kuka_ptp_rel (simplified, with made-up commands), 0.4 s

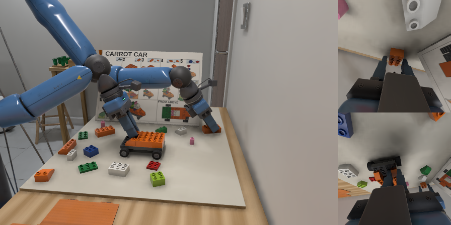R joints -38 10 105 -14 -93 -150, 495 42 63, 44 4 -90, -9 100 0, 15. L joints -5 32 64 -17 -66 -149, 739 216 35, 52 23 -82, -39 92 0, 42. Torso joints 625. Base. Camera 743 -614 396, -18 92 -36, 98 20 1

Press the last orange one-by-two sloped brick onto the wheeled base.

R: PTP_REL {A1 0.14, A2 0.29, A3 0.56, A4 0.41, A5 -1.05, A6 -0.24}
R: GRIP(29.6)
L: PTP_REL {A1 -0.03, A2 -0.21, A3 0.40, A4 -0.01, A5 -0.13, A6 -0.02}
L: GRIP(1.9)
